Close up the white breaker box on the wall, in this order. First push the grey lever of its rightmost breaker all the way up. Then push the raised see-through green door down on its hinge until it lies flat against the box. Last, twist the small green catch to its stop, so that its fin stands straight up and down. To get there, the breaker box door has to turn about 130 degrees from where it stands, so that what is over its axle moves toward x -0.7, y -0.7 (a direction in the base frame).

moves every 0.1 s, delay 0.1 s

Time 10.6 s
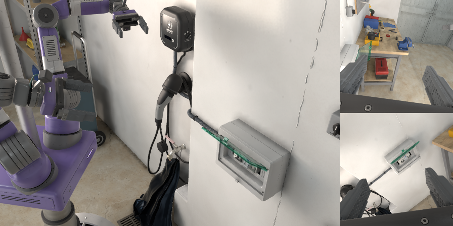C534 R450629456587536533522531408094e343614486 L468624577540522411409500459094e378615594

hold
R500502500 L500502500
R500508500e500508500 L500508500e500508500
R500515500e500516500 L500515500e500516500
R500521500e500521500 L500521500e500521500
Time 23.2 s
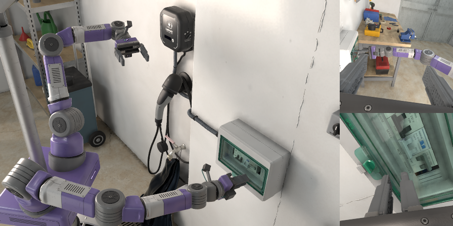C534 R575740495583517552529406484018e455721444 L468654577540522411409500459094e378645594

R482507502494497488500
R479509505493496486500
R483510512493496485500
R490510515493496485500
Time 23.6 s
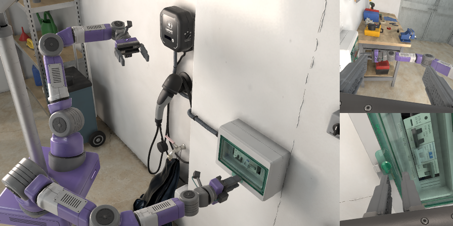C534 R567743497583506556511401495021e450732437 L468654577540522411409500459094e378645594

R498507514496498491500
R505504509499499497500
R506500507 L500500500
R505501505500500500479
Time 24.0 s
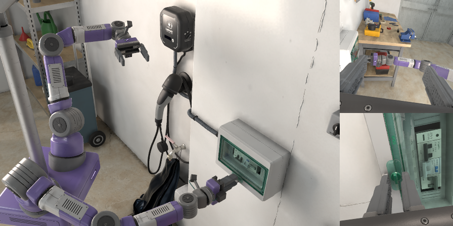C534 R567746502581500558500400500021e449743441 L468654577540522411409500459094e378645594

R503500502
R502500501501500501500
R501500501508500506500
R500500501517500512500
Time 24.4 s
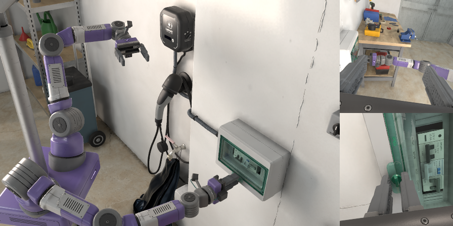C534 R568746503581500558501400498012e450743444 L468654577540522411409500459094e378645594

R500500501529500521500
R500500501540500528500
R500500501544500531500
R500500500544500532500
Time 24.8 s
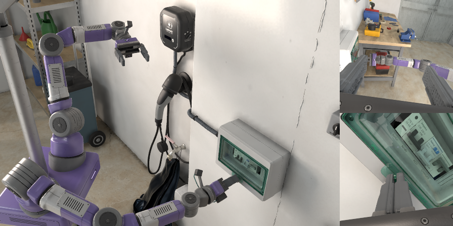C534 R568746503581500558534419452005e450741443 L468654577540522411409500459094e378645594

R501500500544500532500
R501500500543500531500
R501499500535500525500
R501499500525500518500
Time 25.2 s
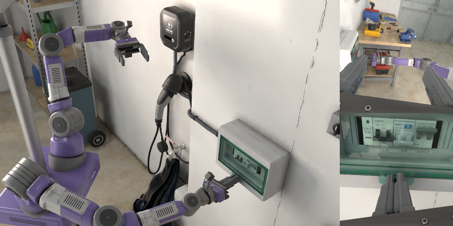C534 R568746504581500559558484420005e451738442 L468654577540522411409500459094e378645594

R501499500513500510500
hold
hold
R501499500501501500515
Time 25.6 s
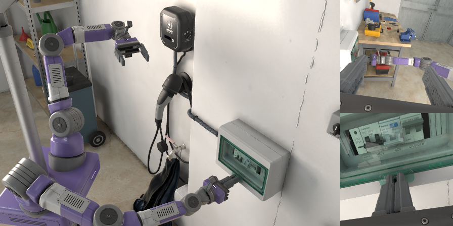C534 R568746504581500559559505419005e451737442 L468654577540522411409500459094e378645594

hold
hold
hold
hold
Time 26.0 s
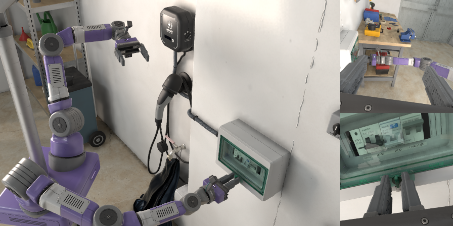C534 R568745504581500558558505419020e451738442 L468654577540522411409500459094e378645594

R500501500
R499501499500500500540
R494500496500500500540
R488500492500500500536
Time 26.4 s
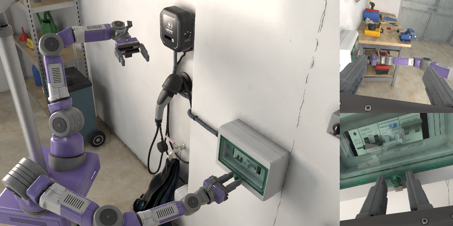C534 R568746503581500558558506419041e451738442 L468654577540522411409500459094e378645594

R479500484
R472500479
R468500477
R468500478
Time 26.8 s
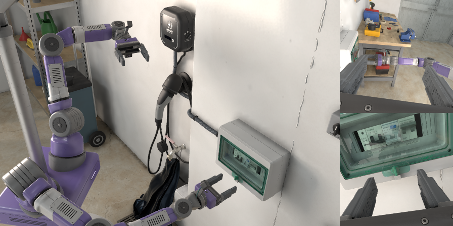C534 R558746496582500558558506418070e444741431 L468654577540521411409500459094e378645594

R474500482
R483500488
R492500494
hold
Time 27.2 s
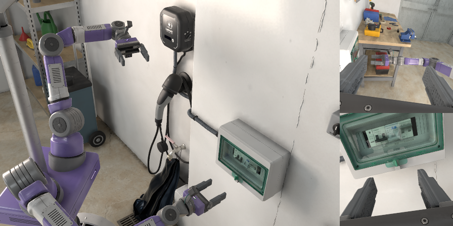C534 R548746489582500558558506418070e435743420 L468654577540522411409500459094e378645594

hold
hold
hold
hold
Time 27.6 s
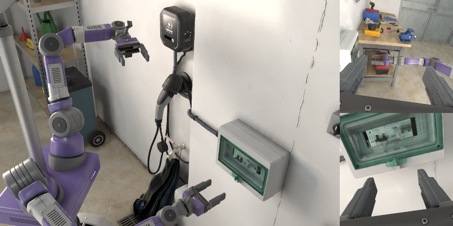C534 R548746489582500558558506419070e434743419 L468654577540522411409500459094e378645594

R500500500
hold
hold
hold
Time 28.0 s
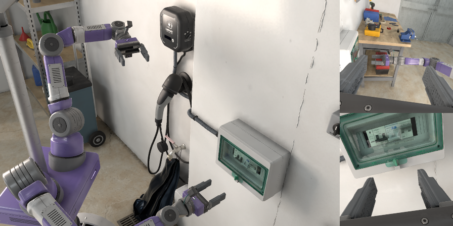C534 R548746489581500558558506419070e434743419 L468654577540522411409500459094e378645594

done
